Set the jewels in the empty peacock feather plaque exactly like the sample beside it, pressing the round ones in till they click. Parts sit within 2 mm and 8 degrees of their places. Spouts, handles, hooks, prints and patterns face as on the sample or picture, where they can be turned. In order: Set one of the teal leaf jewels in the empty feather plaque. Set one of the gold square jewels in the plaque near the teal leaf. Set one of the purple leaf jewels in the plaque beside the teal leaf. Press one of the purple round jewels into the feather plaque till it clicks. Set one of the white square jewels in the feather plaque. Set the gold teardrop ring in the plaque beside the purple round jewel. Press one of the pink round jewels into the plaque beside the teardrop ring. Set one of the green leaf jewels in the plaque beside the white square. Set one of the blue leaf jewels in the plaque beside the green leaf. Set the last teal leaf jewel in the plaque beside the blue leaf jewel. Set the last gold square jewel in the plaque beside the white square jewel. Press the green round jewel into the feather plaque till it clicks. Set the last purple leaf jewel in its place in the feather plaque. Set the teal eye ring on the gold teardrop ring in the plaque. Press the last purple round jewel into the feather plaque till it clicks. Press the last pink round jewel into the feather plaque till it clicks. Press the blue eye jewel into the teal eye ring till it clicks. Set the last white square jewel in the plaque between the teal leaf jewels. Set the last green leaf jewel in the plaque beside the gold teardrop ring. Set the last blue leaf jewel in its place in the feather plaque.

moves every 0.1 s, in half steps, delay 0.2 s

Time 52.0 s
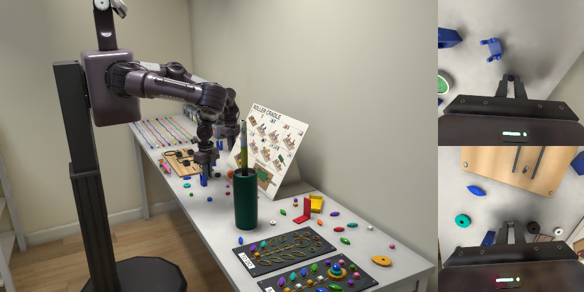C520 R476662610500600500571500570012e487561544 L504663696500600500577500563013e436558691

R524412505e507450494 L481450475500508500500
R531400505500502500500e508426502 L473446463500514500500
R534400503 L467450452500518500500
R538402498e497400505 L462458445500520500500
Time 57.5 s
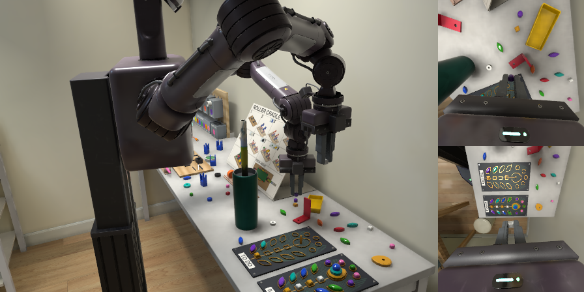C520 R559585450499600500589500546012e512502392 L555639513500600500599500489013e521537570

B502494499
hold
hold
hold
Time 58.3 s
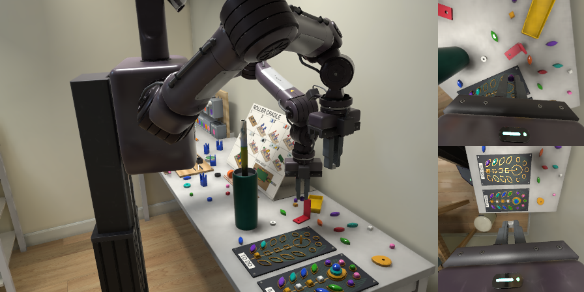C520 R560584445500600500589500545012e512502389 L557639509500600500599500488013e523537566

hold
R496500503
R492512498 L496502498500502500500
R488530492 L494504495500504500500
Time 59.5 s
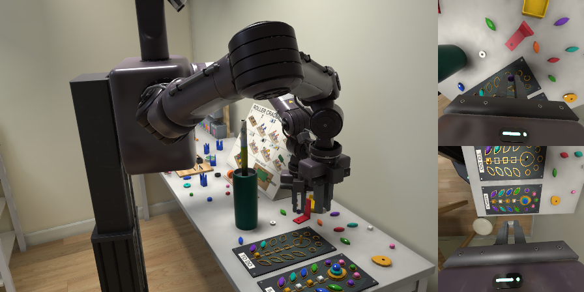C520 R552617435500600500590500544012e514520377 L551649498500600500595500469013e525542557

R474580479e497562479 L491532491
R478568481e496554485 L493526497500504500500
R484548486e497540492 L495516497
R490526493e499524497 L497508501
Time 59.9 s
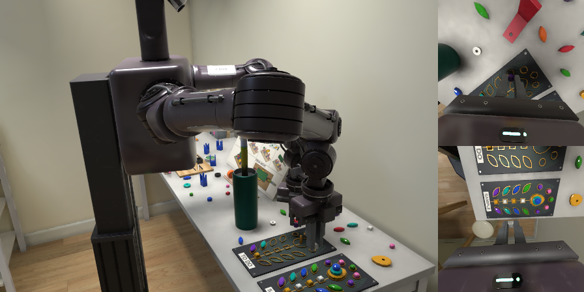C520 R547633431500600501590500543012e513534372 L550656496500600500593500463013e526547553

R495510497e499514497
Re502504501 L499500502
L497500501
hold
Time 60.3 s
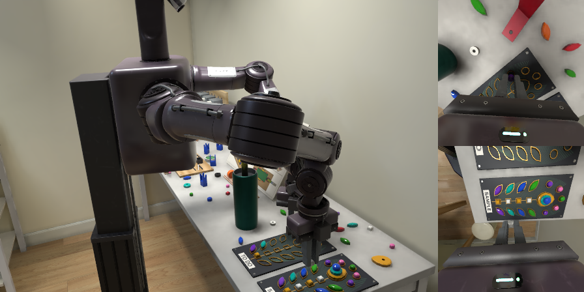C520 R546639429500600501590500543012e513538371 L550658495500600500593500462013e526548553

hold
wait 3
L498504504
L498510504
L496518503
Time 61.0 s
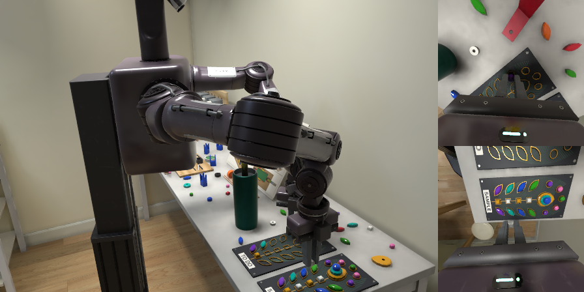C520 R546639429500600501590500543012e513537371 L550659496500600500593500463013e526548553

L497524501
L497526501
L497524501
L497530501
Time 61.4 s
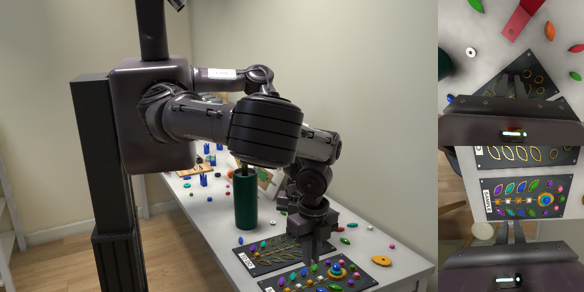C520 R546638429500600501590500543012e513537371 L550662496500600500593500463013e526550552

L496534503
hold
L496530503
hold
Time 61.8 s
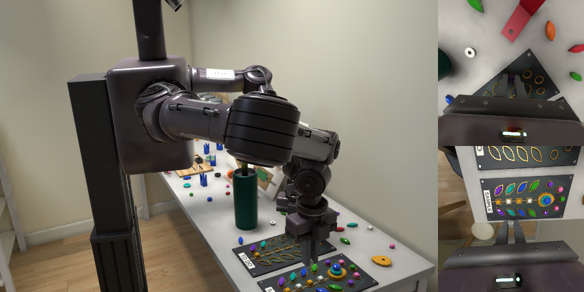C520 R546639429500600501590500543012e513537372 L550663495500600500593500462013e526551552

hold
L496516503
L496504503
R499498502 L496500503
L497496501
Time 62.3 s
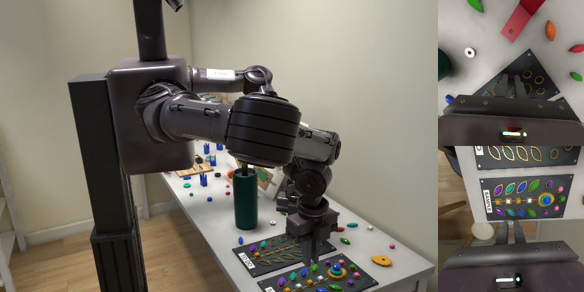C520 R546639429500600501590500543012e513538371 L550663495500600500593500462013e526551552

hold
hold
hold
hold
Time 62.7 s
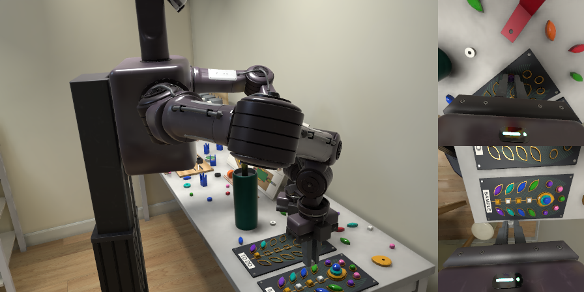C520 R546639429500600501590500543012e513537371 L550663495500600500593500462013e526551552

L497496501498500499510
L497498501498500499507
hold
hold
hold
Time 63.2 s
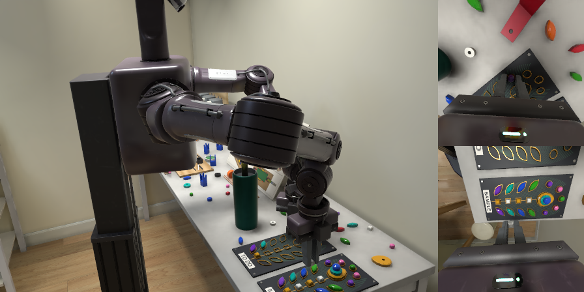C520 R546638429500600501590500543012e513537371 L550663495500600499593500462022e526551553

hold
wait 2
R497500507 L497482507500502500500
R497500516 L495462515500504500508
R495500529498502499500 L495444540501506498500e496454538
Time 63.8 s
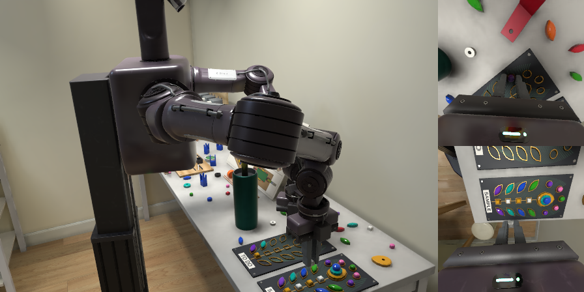C520 R546639429500600501590500543012e513537372 L549661496500600500592500462020e526550553

R492500540 L490436564500510500500e488444558
R493502552500502500500 L483442583500516500500e480446572
R494504561 L477452595500518500500
R493508563 L474462598500518500500
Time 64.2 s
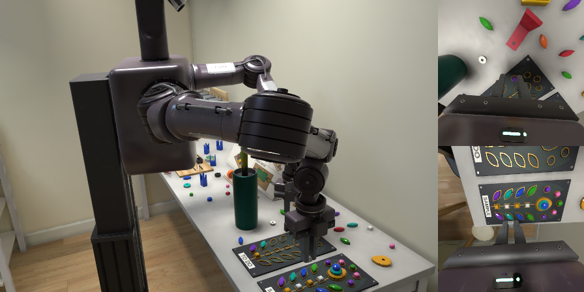C520 R545639436500600500591500542012e519537377 L548650505500600500590499456028e523539566

R491510562500502500500 L470468598499518502500
R491510562 L463474598501520503500
R492510560 L460480596502520501500
R492512560500502500500e539506558 L455484596500518500500e429498586
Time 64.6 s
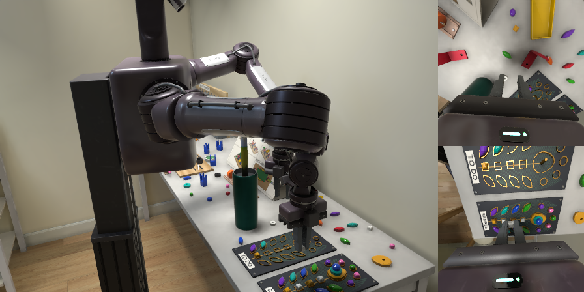C520 R543642451500600500591500541012e529538388 L541641529500600499582500442028e512531585

R492516560e537508557 L451486596500518500500e415522593
R492518560e532514559 L446490596502520501500e410534584
R494520559501502498500e528518557 L443494595502520501500e402530573
R494526555e525522556 L439494588500520500500
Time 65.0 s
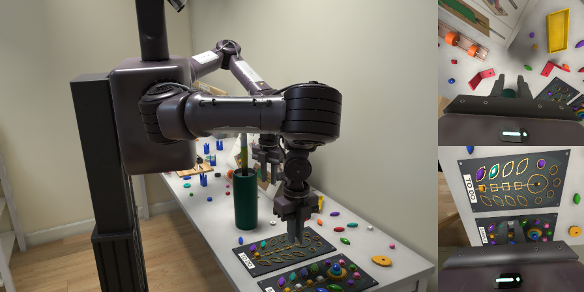C520 R542645463499600500592501540012e536540400 L532639548500600499574499432028e493534604

R492530549e522526557 L434496584500520500500
R493530543e518526551 L430498580500520500500e379530541
R495532535e511524543 L429500577502518501500e373542531
R496530522 L431502567502518501500
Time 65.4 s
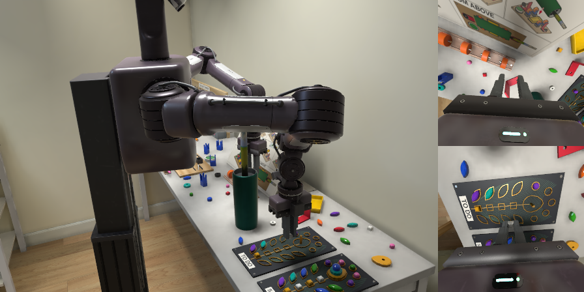C520 R541652476500600500592500540012e541545412 L516638569500600499561499421028e466540616

R499526513 L436502556500516500500
R499518502500502500500 L454502538500512500500
R498510499 L470500521502506501500
L487500509
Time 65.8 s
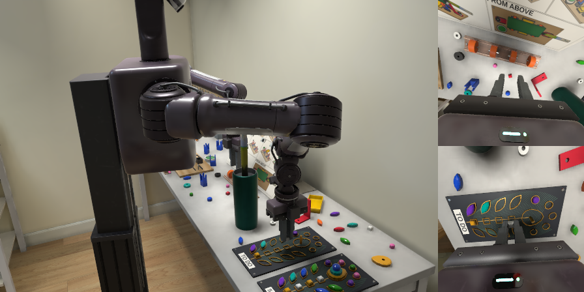C520 R540657480500600500592500539012e542549417 L503638581500600499552499415028e442548617

R501502498 L496500503
hold
hold
R496498498
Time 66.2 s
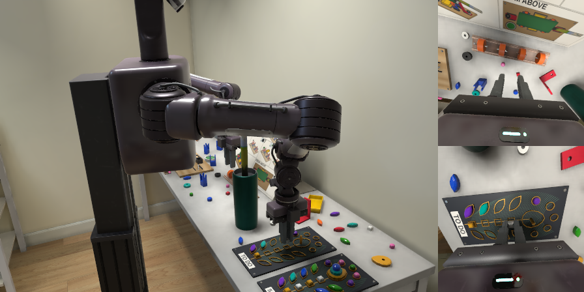C520 R541658480500600500592500539012e542549417 L501639583500600500551500414028e440549617

hold
R497498496 L498498495
R498498495 L499498493
hold
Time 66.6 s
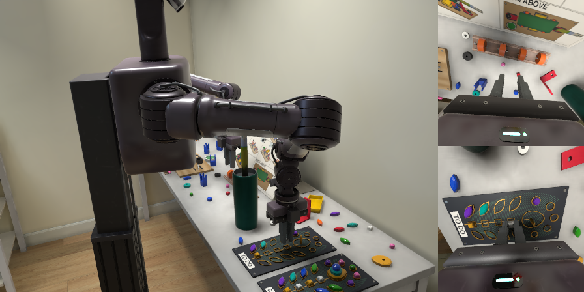C520 R540658480500600500592500539012e542549417 L501639583500600500551500414028e440549617

hold
hold
hold
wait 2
R499506497
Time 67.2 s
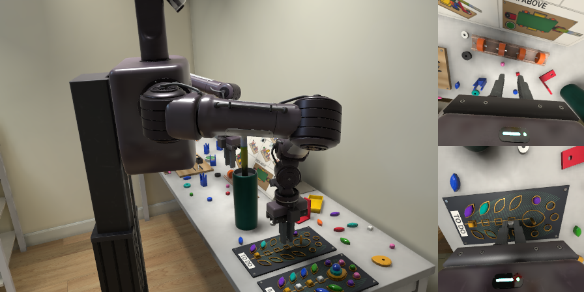C520 R540658480500600500592500539012e542549417 L501639583500600500551500414028e440548617

R501512498
R500518500500498500500
R498520499
R499516497
R499510497
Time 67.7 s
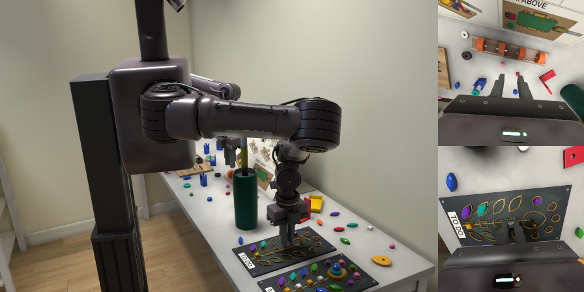C520 R540662480500600499592500540012e542552418 L501639583500600500551500414028e440548617

R498506499
hold
hold
R498502499501500498510
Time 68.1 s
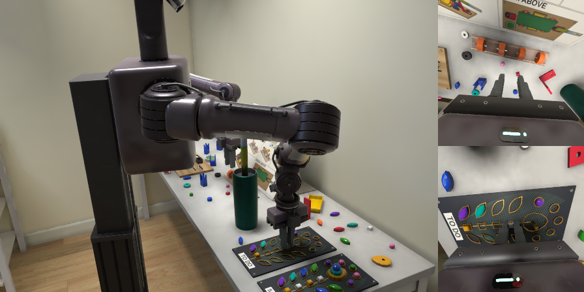C520 R540662480500600499592500540012e542552418 L501639583500600500551500414028e440548617

R498500499501500498507
hold
hold
hold
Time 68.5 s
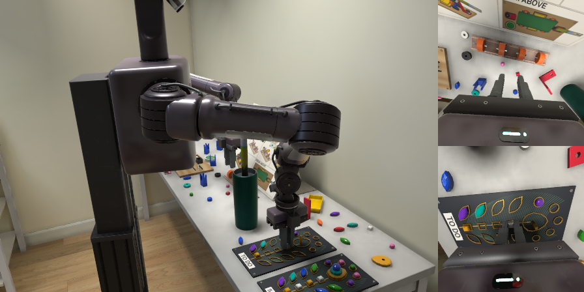C520 R541662480500600500592500540016e542552418 L501639583500600500551500414028e440548617

hold
hold
hold
R499482497 L498500499501502498500
R504464495500498500536 L497502501
